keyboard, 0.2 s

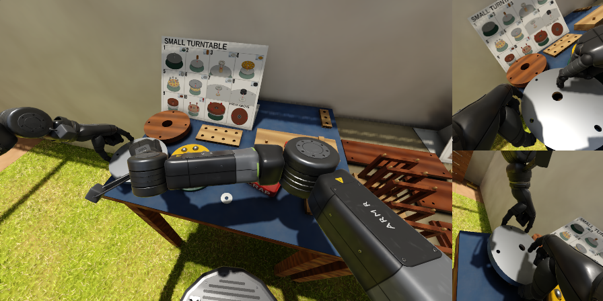R -245 415 302, -17 95 28, -51 -33 80, 47, tips 6 5 123, 15 89 124, 6 43 74, -10 41 66, -21 39 59. L -359 424 364, 18 98 -8, -42 0 -91, 50, tips 6 -8 124, 11 -100 123, 6 -44 64, -10 -41 58, -21 -41 52. Base. Head 6 40. Camera 465, -1 76 65, 100 1 0

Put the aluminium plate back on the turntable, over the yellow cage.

R> r14 x14 thumb 1 -1 1 L> r13 x15
